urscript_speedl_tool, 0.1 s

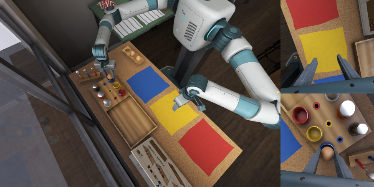R -230 814 526, 0 100 0, -99 0 10, 43. L 230 726 259, 0 100 1, -85 0 -52, 66. Base. Camera 892, 0 91 42, 100 1 0

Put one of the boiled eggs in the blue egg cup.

speedl(in_tool([0.007, -0.001, 0.029, 0.00, 0.00, 0.00]), a=5) # right
rq_move(175) # right
speedl(in_tool([0.000, 0.000, 0.000, 0.00, 0.00, 0.00]), a=5) # left
rq_move(123) # left
set_base([0.000, 0.000, 0.00])
